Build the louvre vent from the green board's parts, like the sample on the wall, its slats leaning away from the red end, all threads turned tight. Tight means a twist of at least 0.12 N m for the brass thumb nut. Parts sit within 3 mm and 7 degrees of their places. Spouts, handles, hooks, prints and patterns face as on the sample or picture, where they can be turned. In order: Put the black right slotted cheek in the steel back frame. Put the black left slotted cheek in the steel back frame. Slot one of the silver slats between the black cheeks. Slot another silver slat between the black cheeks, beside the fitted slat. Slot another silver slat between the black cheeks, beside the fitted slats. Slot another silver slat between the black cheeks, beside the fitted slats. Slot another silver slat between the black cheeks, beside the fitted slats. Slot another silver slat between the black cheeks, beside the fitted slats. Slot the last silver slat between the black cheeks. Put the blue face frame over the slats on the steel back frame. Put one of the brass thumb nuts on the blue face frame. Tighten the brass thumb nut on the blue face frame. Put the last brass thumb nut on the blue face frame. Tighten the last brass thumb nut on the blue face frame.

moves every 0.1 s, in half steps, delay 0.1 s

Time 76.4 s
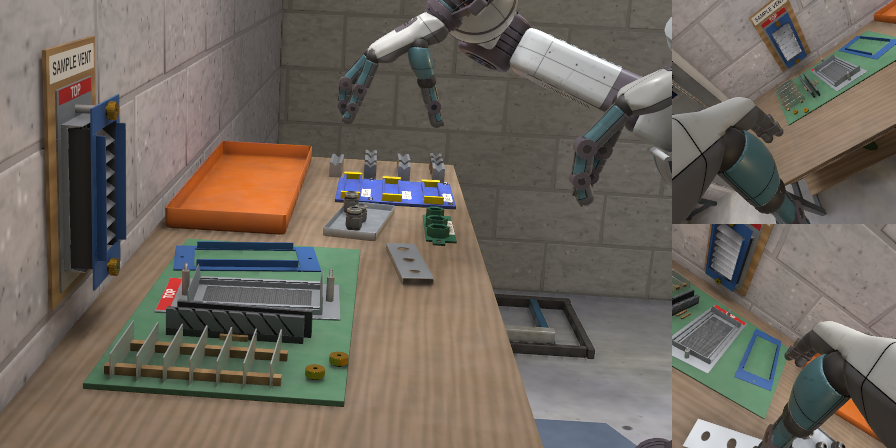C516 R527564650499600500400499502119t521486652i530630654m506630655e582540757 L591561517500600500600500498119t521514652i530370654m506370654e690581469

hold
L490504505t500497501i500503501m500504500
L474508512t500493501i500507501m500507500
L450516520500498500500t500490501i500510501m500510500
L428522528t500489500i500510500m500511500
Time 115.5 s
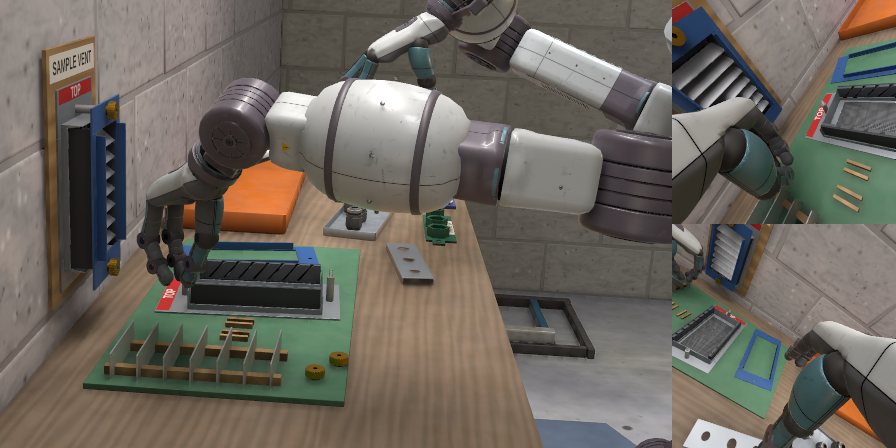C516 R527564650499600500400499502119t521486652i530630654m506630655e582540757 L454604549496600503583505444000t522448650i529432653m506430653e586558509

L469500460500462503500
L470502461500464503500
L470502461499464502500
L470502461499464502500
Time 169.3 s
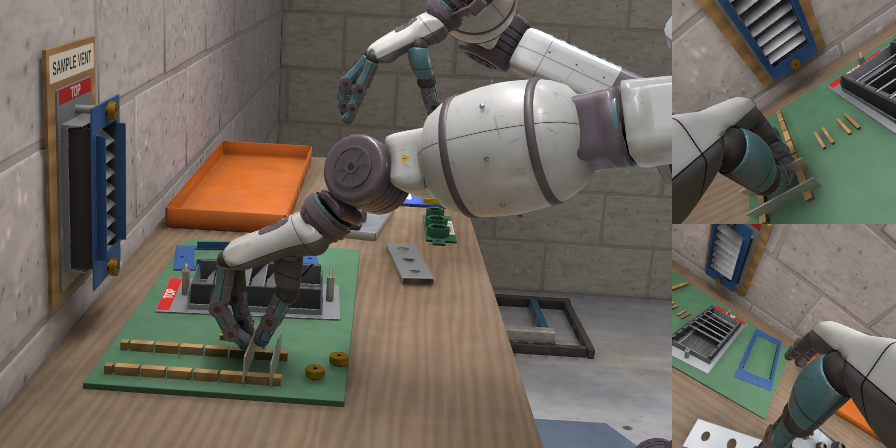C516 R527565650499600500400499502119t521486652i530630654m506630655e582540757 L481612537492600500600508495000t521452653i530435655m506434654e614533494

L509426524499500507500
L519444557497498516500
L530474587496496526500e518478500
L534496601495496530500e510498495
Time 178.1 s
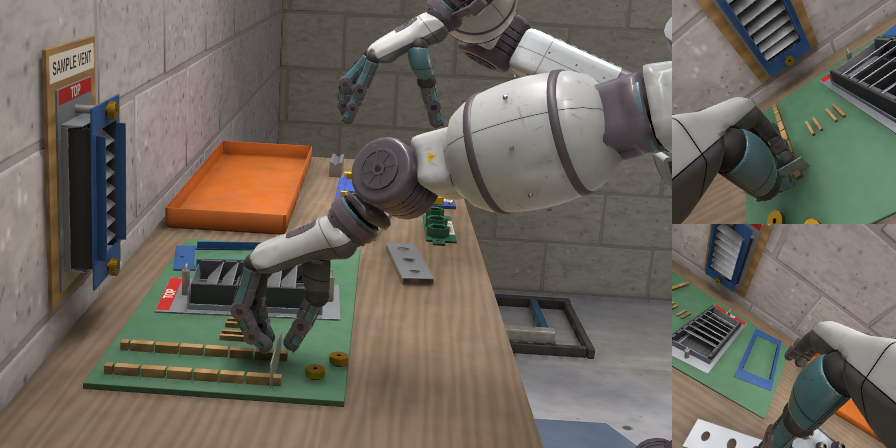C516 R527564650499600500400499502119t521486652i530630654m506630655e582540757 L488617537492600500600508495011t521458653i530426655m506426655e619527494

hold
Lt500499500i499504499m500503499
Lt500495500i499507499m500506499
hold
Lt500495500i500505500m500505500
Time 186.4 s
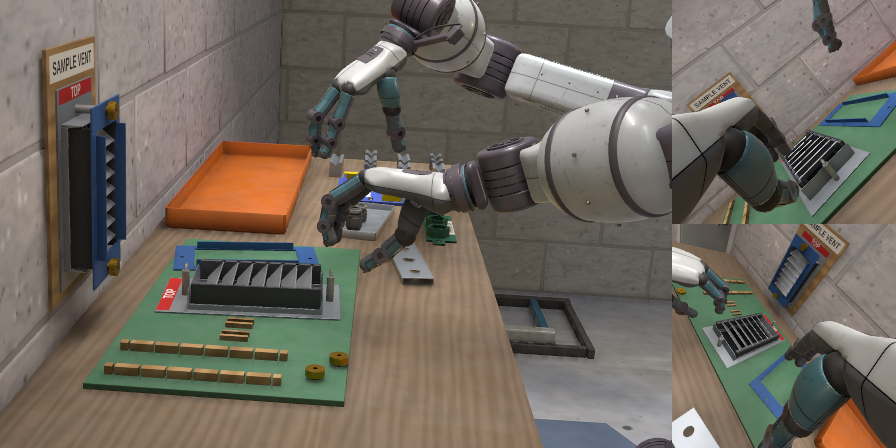C516 R513579647499600501418499443119t521486652i530630654m506630655e580558762 L512600576452587509579548462040t521472653i530412654m506412654e637535482

R477524496500474500500 L511498454493522483500e535400533
R480520499500476500500 L509496460493520486500e518374558
R483518498498478499500 L507498461494516489500e506356582
R483518498498478499500 L509496460492514488500e493350605
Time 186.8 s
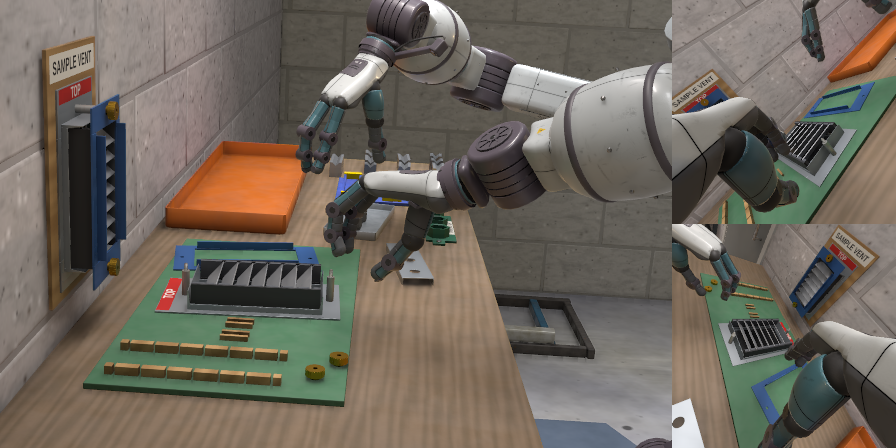C516 R509583647499600501429500430119t521486652i530630654m506630655e579563760 L515600568461591512576540449040t521472653i530412654m506412654e642512492

R481520497500476500500 L511498457492518485500
R480524496500474500500 L508496454492520485500e477392612
R477526496500472500500e489520485 L509500450490522484500e472424593
R473528495500468500500e486522483 L515502444490526481500e469452572
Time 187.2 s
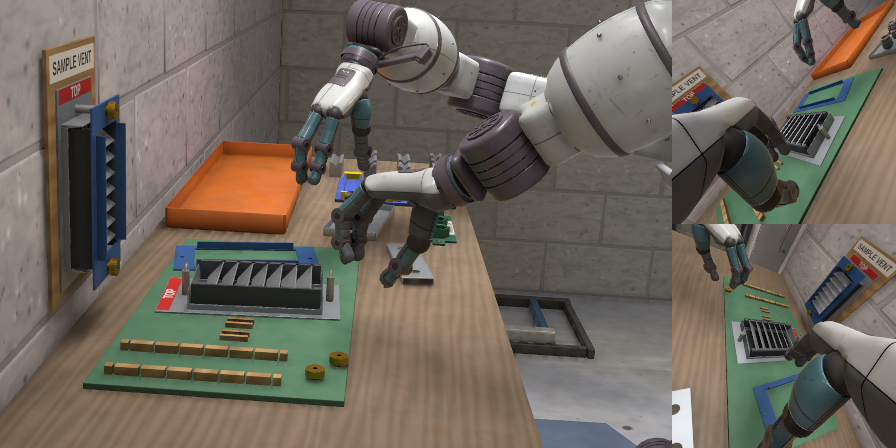C516 R505588646499600500443500418119t521486652i530630654m506630655e576568758 L517599559471595512571530437040t521472653i530412654m506412654e639490513

R471530493500464500500e484526476 L516500439489528480500e471474546
R471532493500464500500 L516502439489528480500e472494523
R471530493500464500500 L514502441489528480500e472506508
R473532495500464500500 L515504447490526481500e473516498
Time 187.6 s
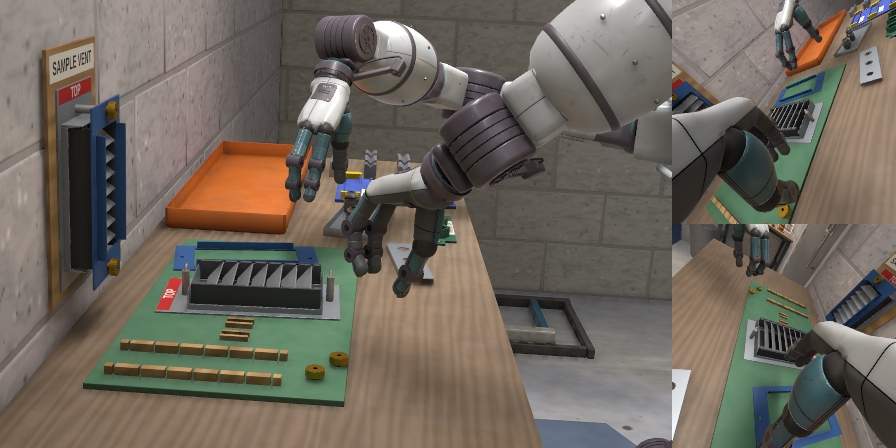C516 R498594645499600500467500406119t521486652i530630654m506630655e572574751 L522598545486599508560515421040t521472653i530412654m506412654e634487518

R471532496500464500500 L511504457490522484500e477518493
R471532493500464500500 L508504470492516488500e482516493
R473532495500466500500 L503502481497510492500e487510494
R477538496500470500500 Le491506498
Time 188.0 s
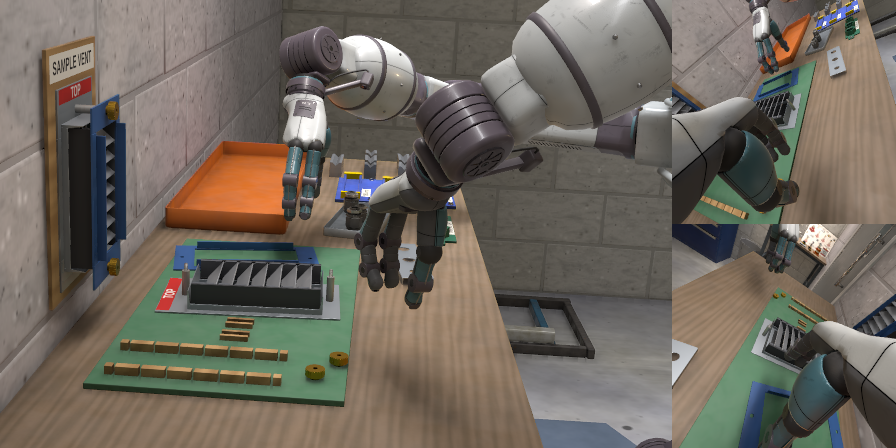C516 R492601643499600499494499400119t521486652i530630654m506630655e568578742 L525599537497600504549505413040t521472653i530412654m506412654e631490516

R481540497502476501500
R486544498502482501500
R490542499502488501500
R496542499500492500500
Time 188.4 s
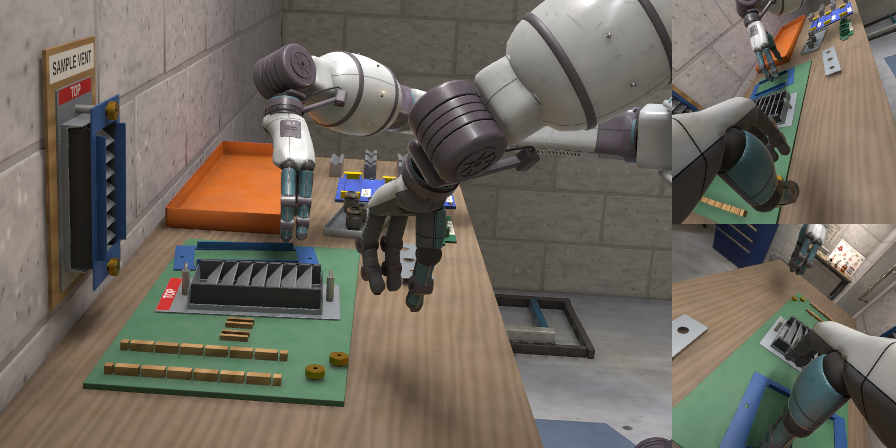C516 R488611643499600500512500401119t521486652i530630654m506630655e565583736 L525599536498600504548504412040t521472653i530412654m506412654e631490516

R498530499
hold
R500502500
hold
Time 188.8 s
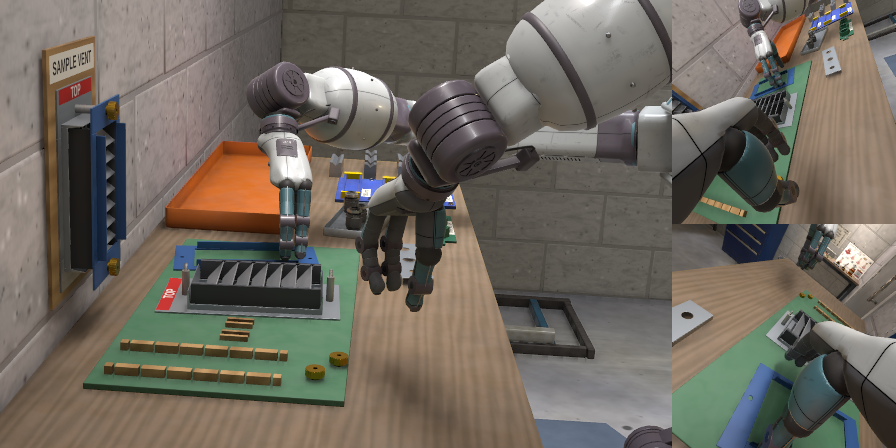C516 R488615643499600499513500401119t521486652i530630654m506630655e565585735 L525599536498600504548504412040t521472653i530412654m506412654e631491516

hold
B504500500
B515500500
B530500500
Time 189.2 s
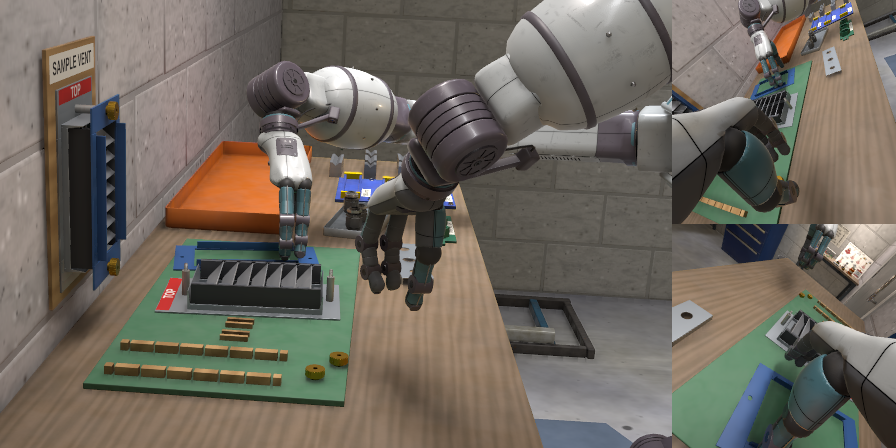C516 R485614643498600499513500401119t521486652i530630654m506630655e563585735 L522598536498600504548505412040t521472653i530412654m506412654e628491516

B540500500
B539500500
B526500500
hold
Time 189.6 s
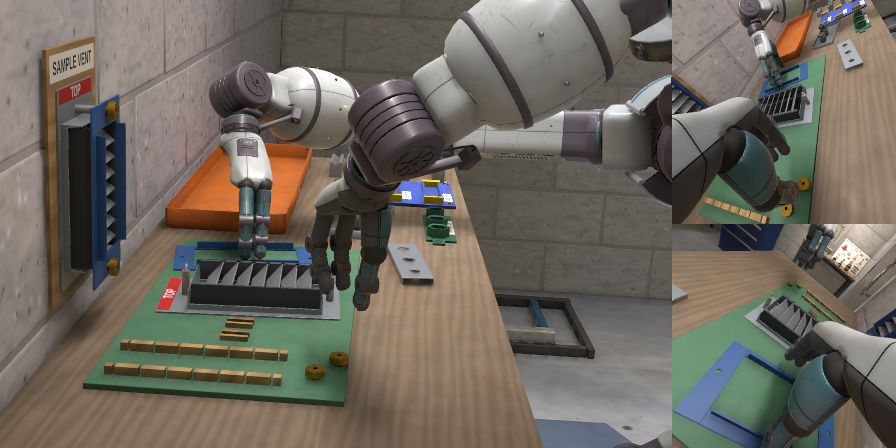C516 R468617643500600499513500401119t521486652i530630654m506630655e548586735 L505600537499600504548504412040t521472653i530412654m506412654e613491517

hold
hold
hold
hold
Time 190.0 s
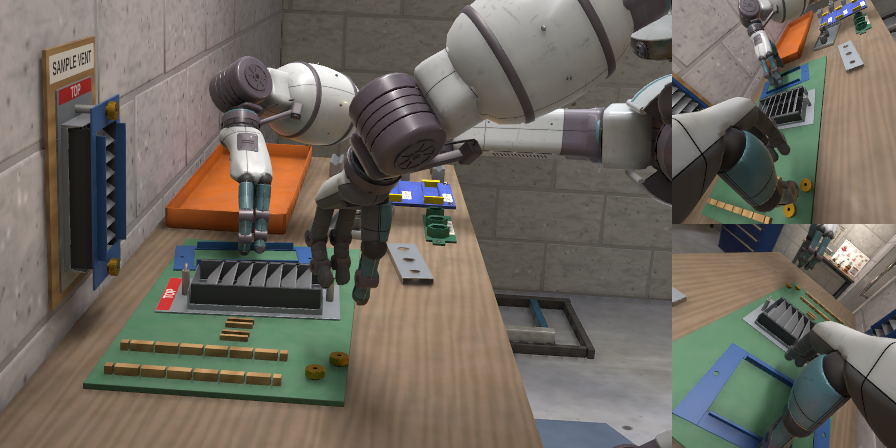C516 R471614643498600500513500401119t521486652i530630654m506630655e548585735 L508599537498600504548504412040t521472653i530412654m506412654e614490517

hold
hold
hold
hold
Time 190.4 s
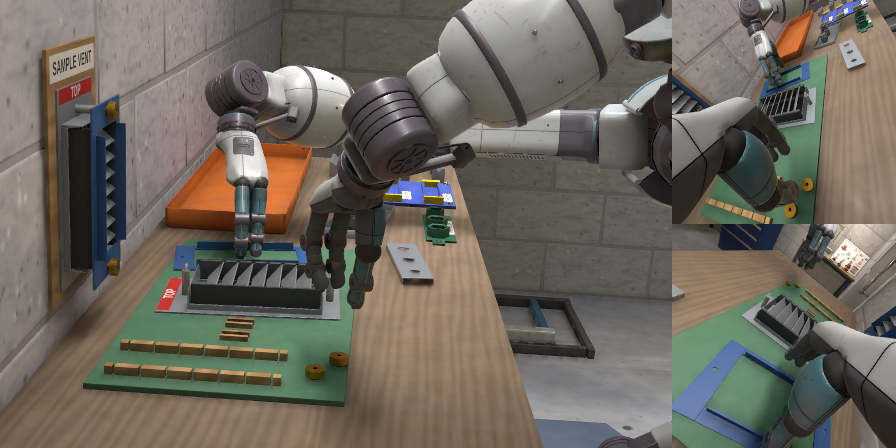C516 R471615643499600499513500401119t521486652i530630654m506630655e548585735 L508599537498600504548504412040t521472653i530412654m506412654e613491517

hold
Li500499500
Lt500507502i499490502m500508496
Lt500521502i496476502m501522479
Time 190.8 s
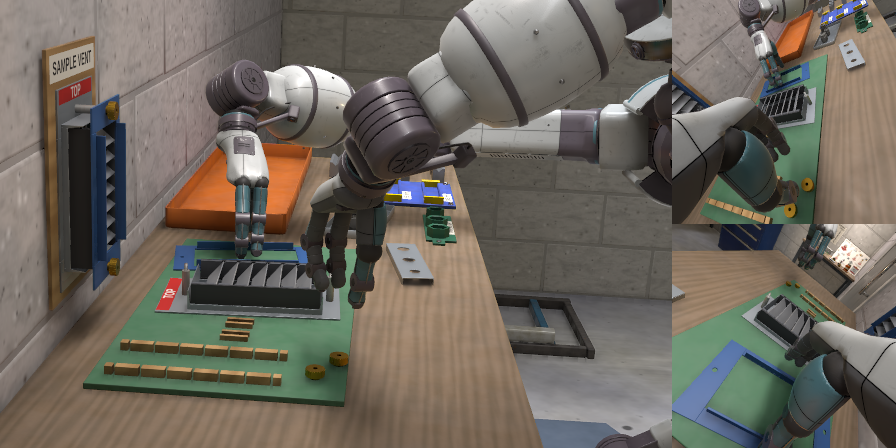C516 R470615643499600499513500401119t521486652i530630654m506630655e548585735 L507599537498600504548504412045t521476654i529406656m506417651e613491517

Lt500532500i493470500m502532457
Lt500532497i493473497m502524448
Lt500522497i495481496m502510463
Lm501502486
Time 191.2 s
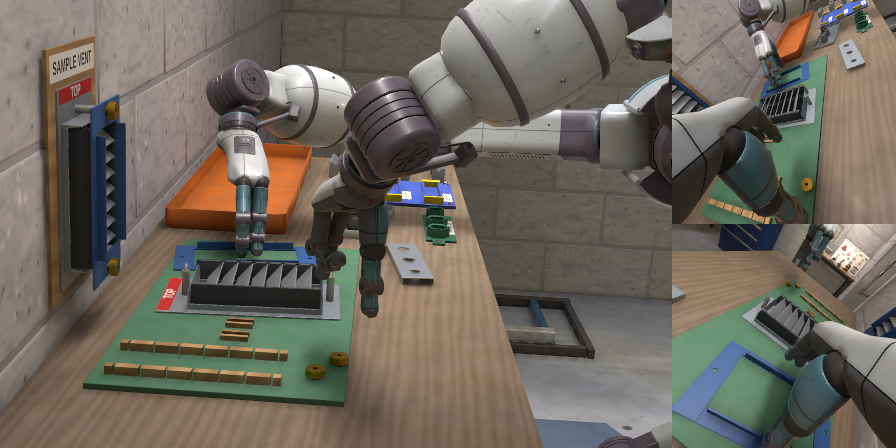C516 R470615643499600499513500401119t521486652i530630654m506630655e548585735 L507599537498600504548504412079t521510653i522374654m508446598e613491517

Lm500500495
hold
R499504502 Lt500493501i500503501
R495514506500500503500 Lt500490501i500506502
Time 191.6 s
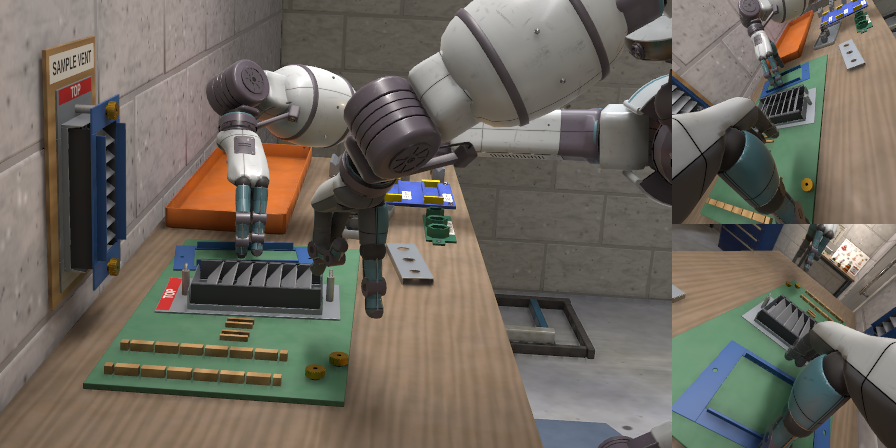C516 R470615643498600499513500401119t521486652i530630654m506630655e548586735 L507599537498600504548504412080t521509653i521372653m508446594e613491517

R493522508 Lt500488501i500509502
R498526506502502501500 Lt500489500i500510501
R499524502 Lt500489500i500511500
R500514500 Lt500489500i500510500
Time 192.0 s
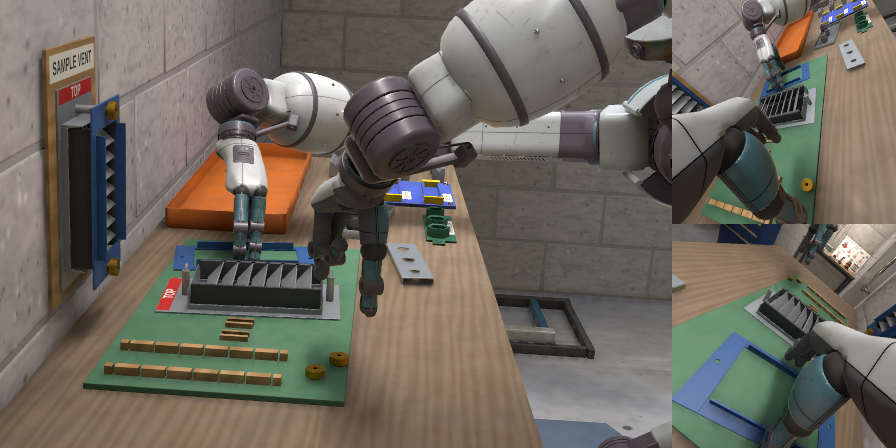C516 R469620644497600500512501401119t521486652i530630654m506630655e549588736 L507599537498600504548504412059t521495653i521385655m508446594e613491517

Lt500491499i500510500
Rt500501500i500499500m500499500 Lt501490493i500510498
Rt500504501i500496501m500495500 Lt502489485i500511492
Rt500507501i500493501m500492500 Lt502490483i501510487
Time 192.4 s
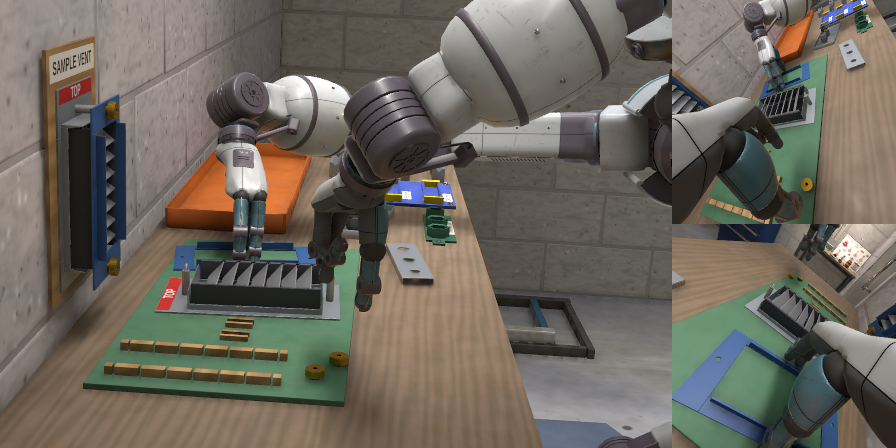C516 R469621644497600500512501401119t521488652i530628654m506629654e549588736 L507599537498600504548504412040t523482647i521398652m508446594e613491517

Rt500509501i500491501m500490500 Lt502494487i503509483
Rt500511500i500490500m500490500 Lt501494493i503509488
Rt500508500m500499500 Lt500493497i502509494
Rt500502501i500502500 Lt500496499i501503499
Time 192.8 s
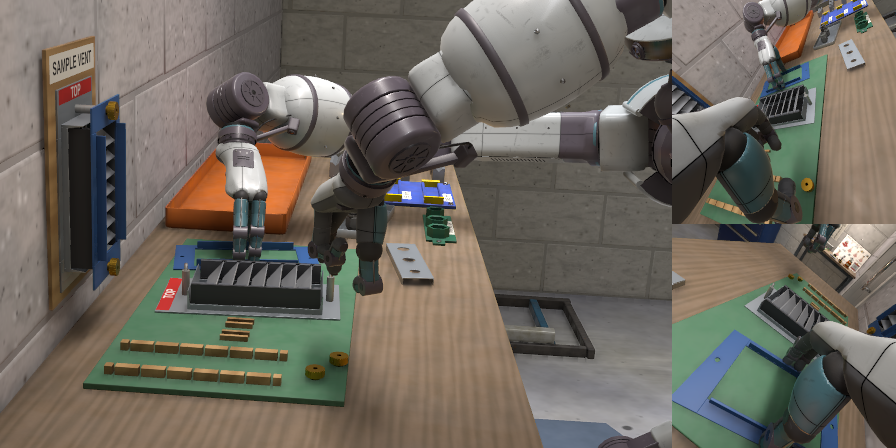C516 R469621644497600500512500401100t522498653i530618654m506619654e549588736 L507599537498600504548504412023t524472633i525412635m508446594e613491517

Rt500504502i500500501m500501500 Lt500499500i501503500
Rt500509501i500493501m500494500 Lt500501500i500503500
Rt500511500 Lt500498500
Rt500510500i500492500 Lt500499500i500501500m500500499
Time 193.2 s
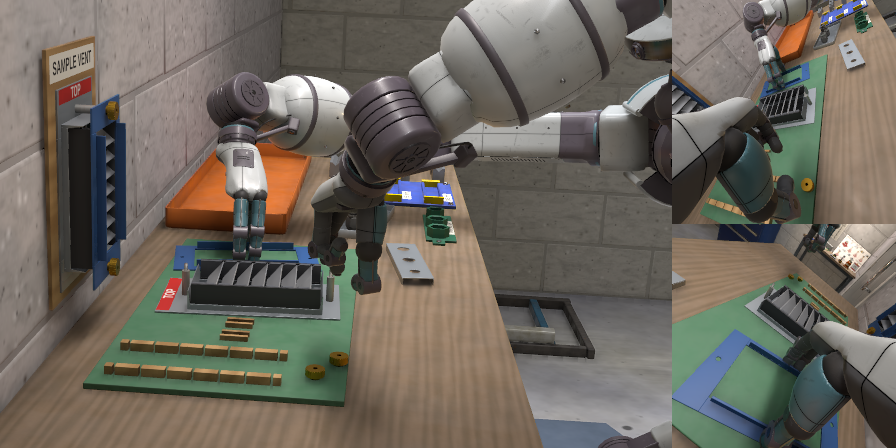C516 R469621644497600500512500401099t522499653i530617655m506618654e549588736 L507599537498600504548504412020t524471633i525415635m508446593e613491517

Rt500512501 Lt500496499i500503499m500500498
Rt500513501i500492501 Lt500499500i500501500m500500499
R500498500t500514501m500495500 Lt500499500i500502500
R500486500t500515501i500491501 L500508500t500499500i500499500m500500501
R500468500t501516501m500494500 L500520500t500499500e499516483
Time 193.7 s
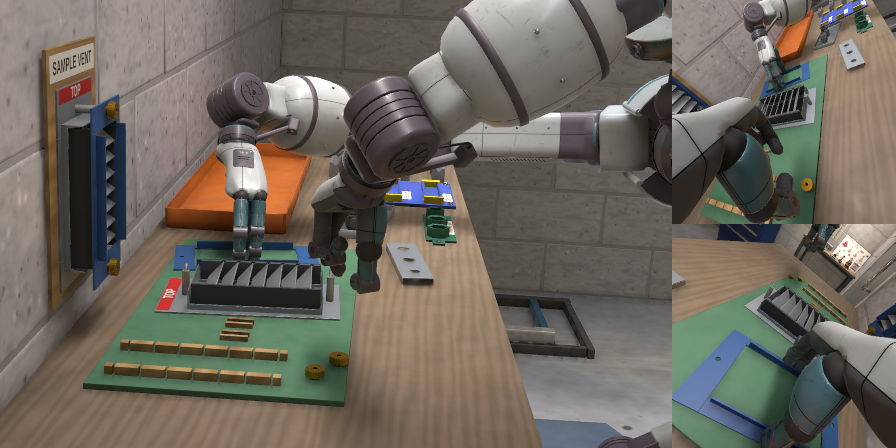C516 R469619645497600500512500401098t521499653i530617655m506618654e549588736 L507600537498600504548504412017t524469633i526416635m508446593e613491517

R498442499t501517501i500490501 L499528502e501526469
R500420494 L499530502e502532464
R505422470500502500500 L500530500e503534463
R511448438500504500500 L502530501e503536463
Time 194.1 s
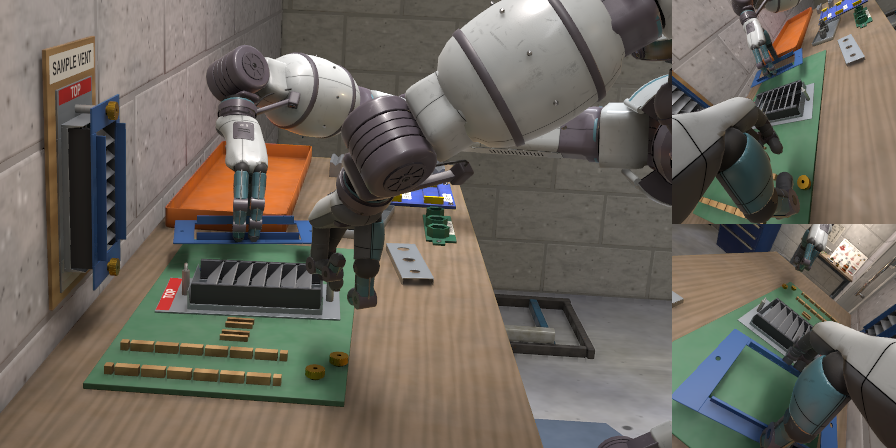C516 R470604640497600500511500401098t521500653i530617655m506618654e547581734 L507607537498600504548504412017t524468633i526416635m508446593e613497510

R515472410500506500500 L499528502e503534466
R517490398500506500500 L499530502e498528475
R520498395500506500500 L500530500e495520485
R520500395500508500500 L500528503
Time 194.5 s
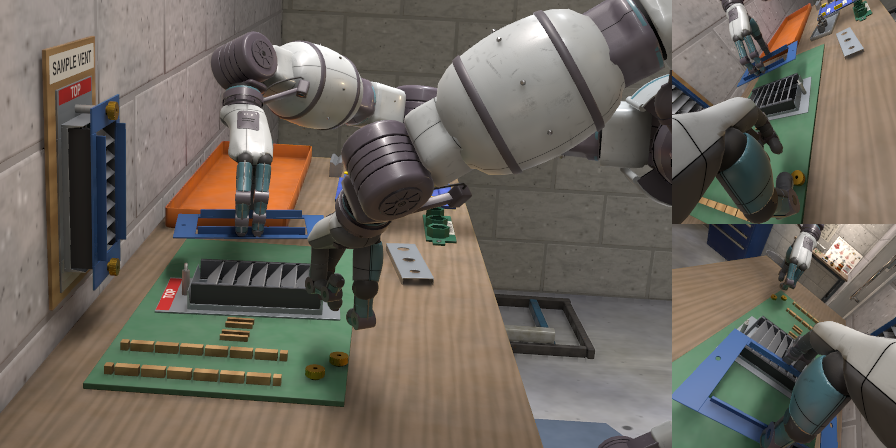C516 R474602618498600501507501400098t521500653i530617655m506618654e544578723 L507613537499600504548504412017t524468633i526416635m508446593e613503504

R519500399499508502500e486492443 L500528503
R518500404499506502500e489488445 L499528502
R516502421499504502500e491492452 L499528502
R512508441499504502500t501518501i499489501e495500466 L499526502
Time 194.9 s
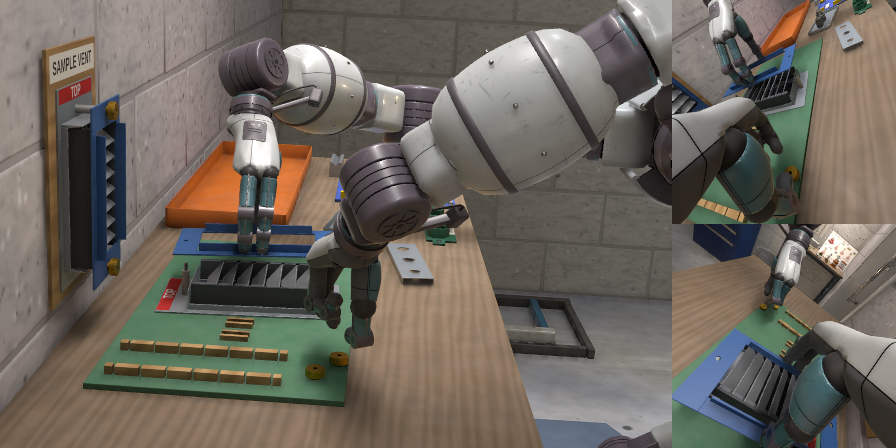C516 R478602599497600501502501400098t521500653i530617655m506618654e541576710 L507619537499600504548504412017t524468633i526416635m508446593e611506503

R505516467 L502516501
R502524489 L502506501
R501518498
hold
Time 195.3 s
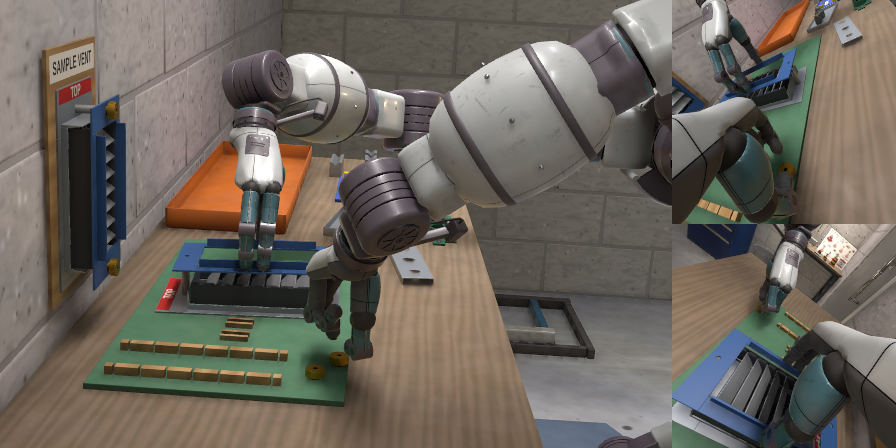C516 R478606596497600500501500400098t521500653i530617655m506618654e541578708 L507621538498600504548504412017t524468633i526416635m508446593e610507502

hold
hold
R498502499
R498504499499500502500
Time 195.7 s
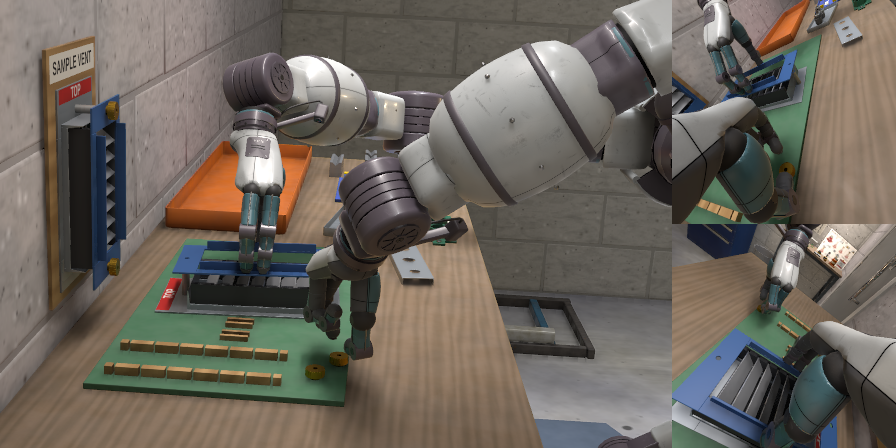C516 R478607596497600500502500400098t521500653i530617655m506618654e541578708 L507621538498600504548504412017t524468633i526416635m508446593e610507502

R498508499
R500510500500500503500
R500510500
R500508500
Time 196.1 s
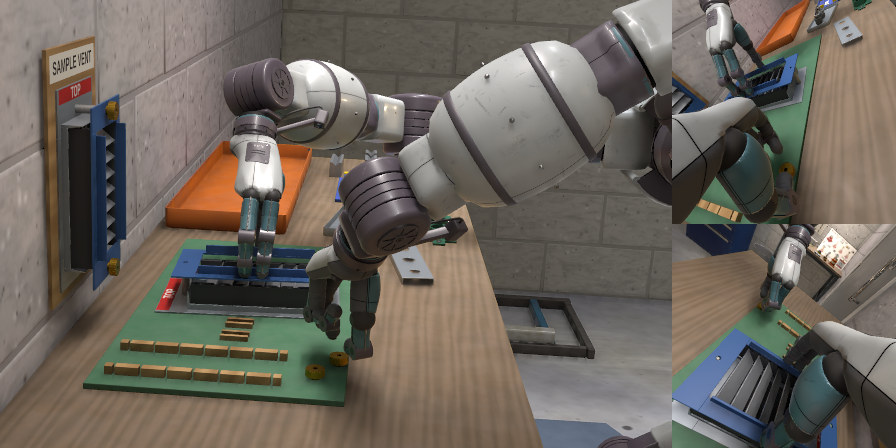C516 R478609596495600500502500400098t521500653i530617655m506618654e541579709 L507621538498600504548504412017t524468633i526416635m508446593e610507502

R500510500
R500510500
R500506500
hold
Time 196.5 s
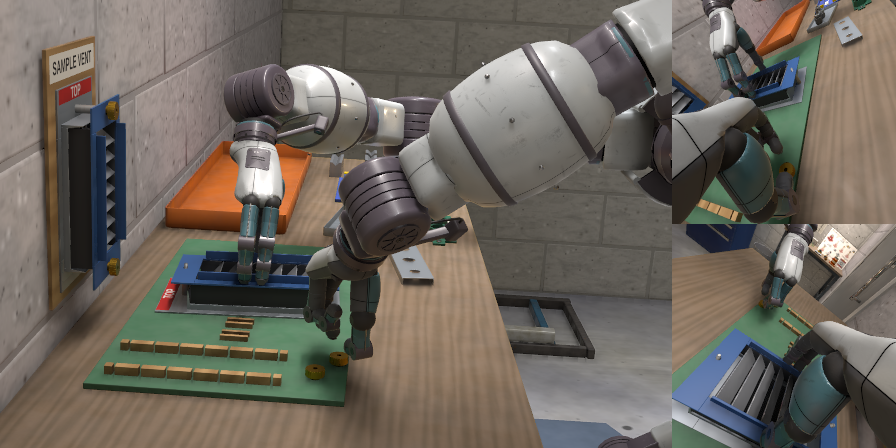C516 R478611596495600500502500400098t521500653i530617655m506618654e541581709 L507621538498600504548504412017t524468633i526416635m508446593e610507502

hold
R513500501500496500500t501522501i500487501m500493500
R524500500500492500500t502527500i500483501m500491500
R531500498500490500500t502528500
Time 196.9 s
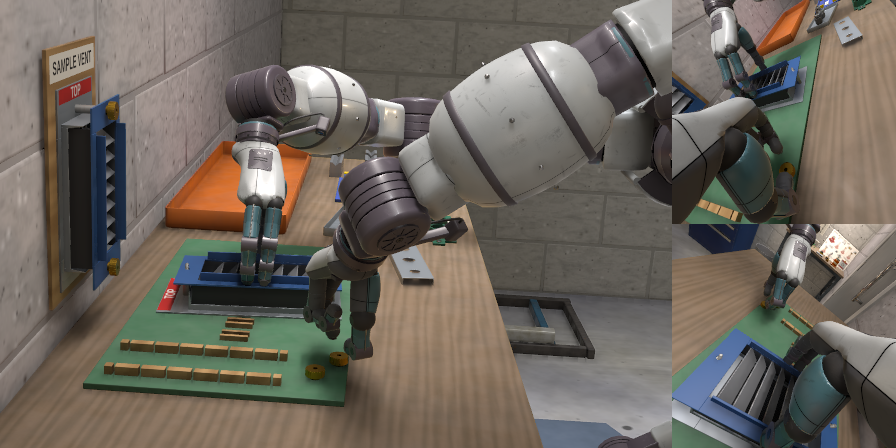C516 R481611596495600500505500400097t522500653i529617655m505618654e541581710 L507621538498600504548504412017t524468633i526416635m508446593e610507502

R531498498498488499500t502529500i500482501m500490500e502500510
R531498498498488499500
R527498500500490500500 L500500500
R517500499501494498500
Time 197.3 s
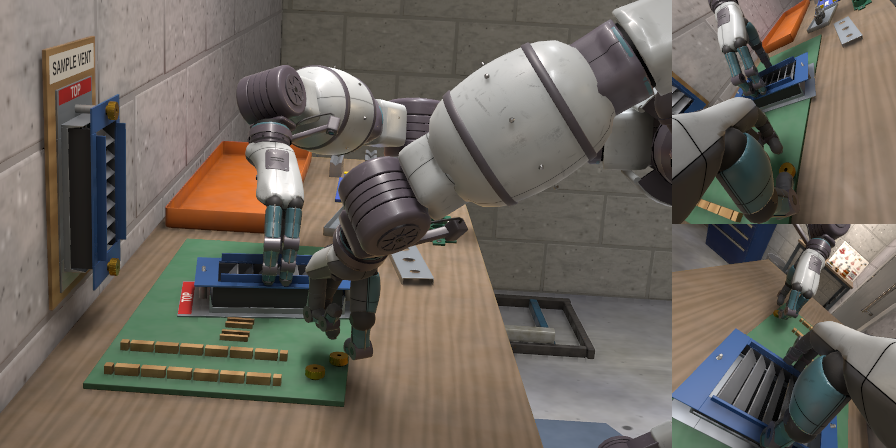C516 R486611596495600499512499401097t522500653i529617655m505618654e542582712 L507621538498600504548504412017t524468633i526416635m508446593e610507502

hold
hold
R500500500
R500506500
R500510500
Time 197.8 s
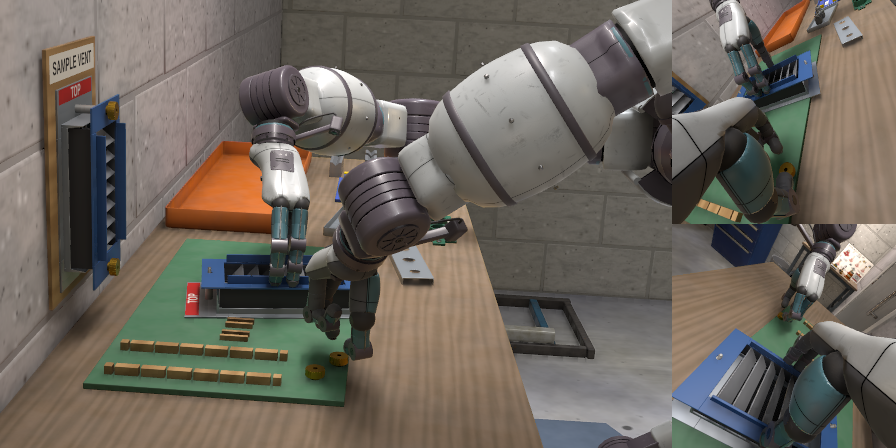C516 R487611596496600499513500401097t522500653i529617655m505618654e542582712 L507621538498600504548504412017t524468633i526416635m508446593e610507502

R500510500
hold
Rt500529500m501490500
hold
L498502499
R500514500 L496510499497500500500
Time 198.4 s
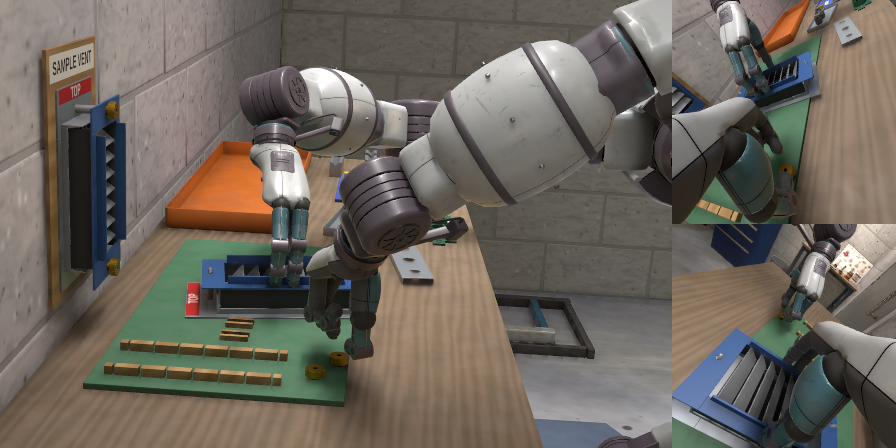C516 R487611596496600499513499401097t522500653i530617655m506618654e542582712 L507621538498600504548504412017t524468633i526416635m508446593e610507502

R500516500 L494518498494502500500
R499518502 L494520498
R497520500 L494518498
L497518497
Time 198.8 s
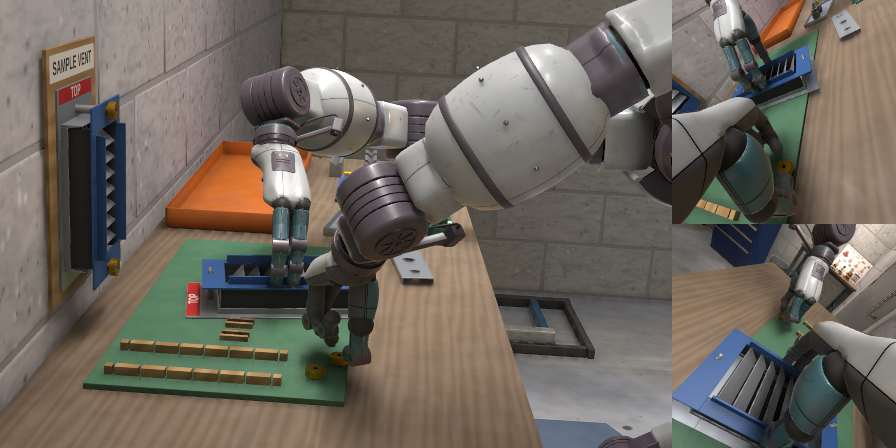C516 R487611596495600499513499401097t521500653i530617655m506618654e542583712 L506624537498600501547502412017t524468633i526416635m508446593e608508503

L498516499
L497512500
hold
hold
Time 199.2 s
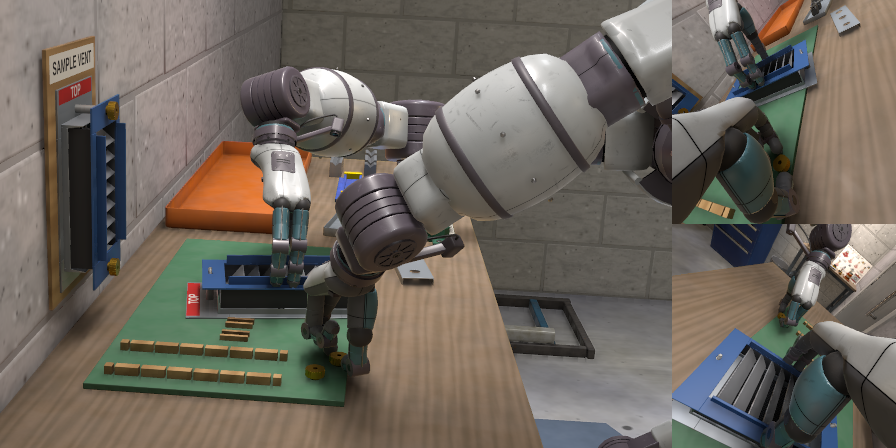C516 R487611595495600499513499401097t521500653i530617655m506618654e542583712 L506626537498600501547502412017t524468633i526416635m508446593e607509503

Lt500499500i500501500
Lt500495500i501505500
R499522502t502528500
Li501505500
Li500504500
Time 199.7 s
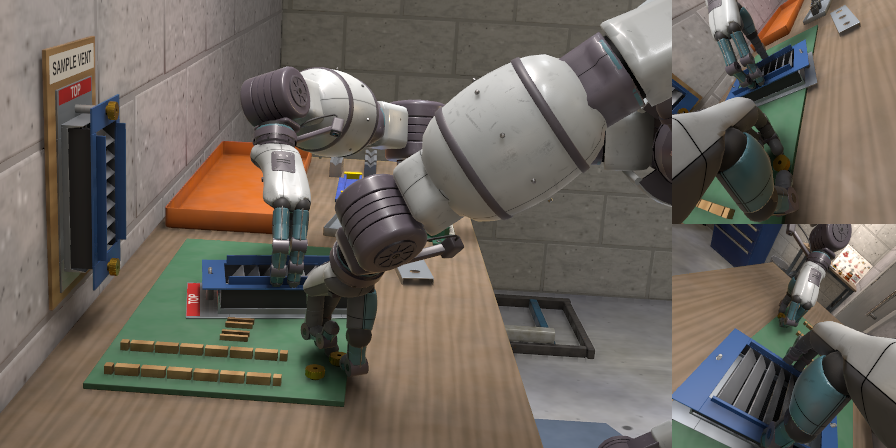C516 R487611595495600498513499401097t521500653i530617655m506618654e542583712 L506626537498600501547502412010t524464633i526420635m508446593e607509502

Lt500499500i500504500
Lt500503500i499500500
Lt500500499i500501499m500500498
Lt500498499i500502499m500501496
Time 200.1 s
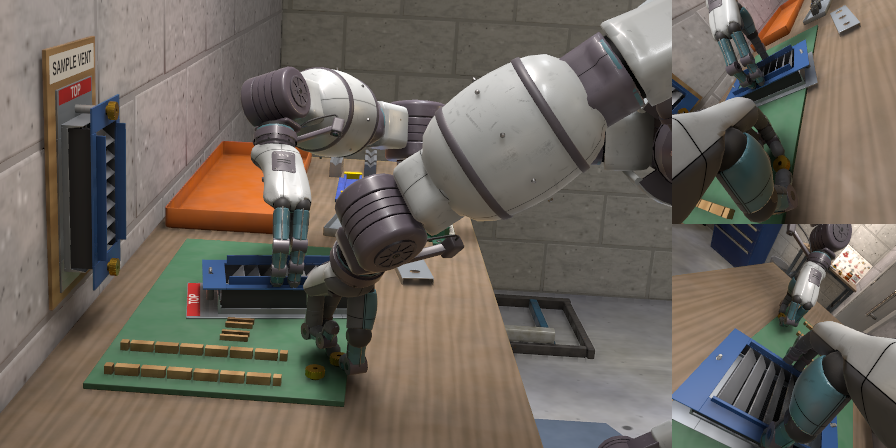C516 R487611595495600498513499401097t521500653i530617655m506618654e542583712 L506626537498600501547502412011t524465633i526422635m508446593e607509503

Lt500496499i500504499
Lm500500496
Li501504499m500500496
Lt501496499m500500496
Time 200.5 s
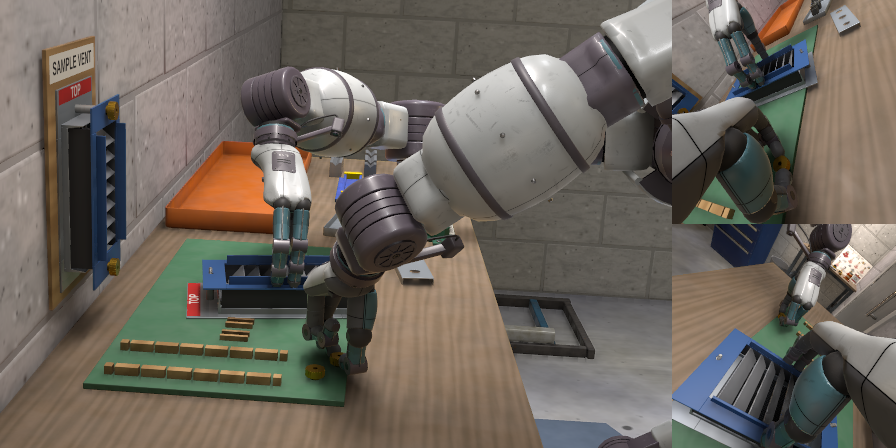C516 R487611595495600498513499401097t521500653i530617655m506618654e542583712 L506626537498600501547502412008t524464633i526424635m508446587e607509503

Li501504499m500500496
Lm500500496
L496504499m500500496
hold
